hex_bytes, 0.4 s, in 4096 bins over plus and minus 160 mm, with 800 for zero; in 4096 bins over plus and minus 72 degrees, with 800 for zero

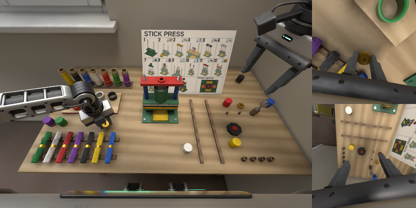R 261 226 238, 0 100 0, -34 0 94, 70. L -222 508 247, 0 100 0, 86 0 50, 29. Base. Head 0 55. Camera 536, 0 82 57, 100 0 0

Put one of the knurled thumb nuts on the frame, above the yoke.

8008008008008008005D67BB9164227FC8056E6D52800800800800800
